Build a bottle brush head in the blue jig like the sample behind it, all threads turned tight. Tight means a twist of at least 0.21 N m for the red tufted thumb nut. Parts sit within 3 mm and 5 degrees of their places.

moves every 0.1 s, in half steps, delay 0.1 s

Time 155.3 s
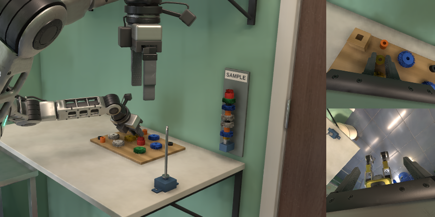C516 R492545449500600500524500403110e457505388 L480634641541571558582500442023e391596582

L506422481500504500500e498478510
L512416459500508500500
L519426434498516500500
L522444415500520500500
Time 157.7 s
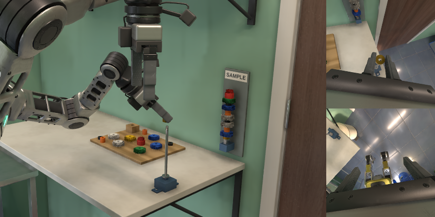C516 R492545449500600500524500403110e457505388 L507585536569571517524500403023e432592569

hold
hold
hold
L502512500
L502524500
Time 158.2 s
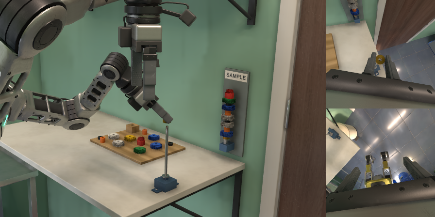C516 R492545449500600500524500403110e457505388 L507585536569571516524499403023e433593568

L500530500
L498530502
L500544500
L500562500
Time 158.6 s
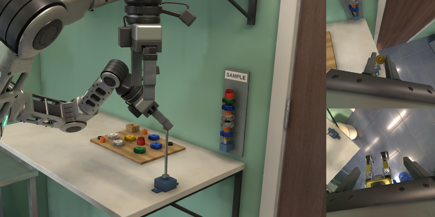C516 R492545449500600500524500403110e457505388 L508591536569571516524499403023e430595569

L502582500
L500580500
L498580500
L500580500
